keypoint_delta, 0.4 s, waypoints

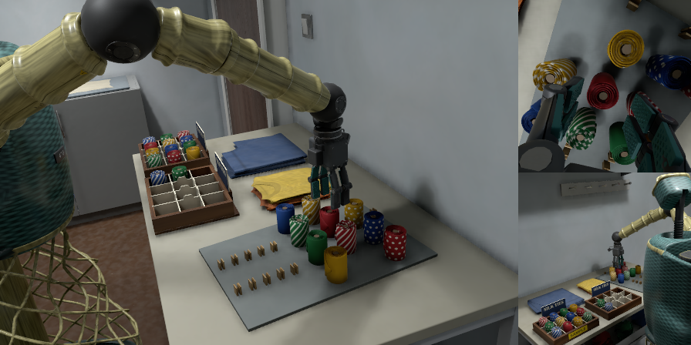R 123 511 973, 0 100 -1, 53 -1 -85, 62. Base. Camera 630, -4 41 91, 100 9 0

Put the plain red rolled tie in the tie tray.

R497536501502500501502500501 B500500500
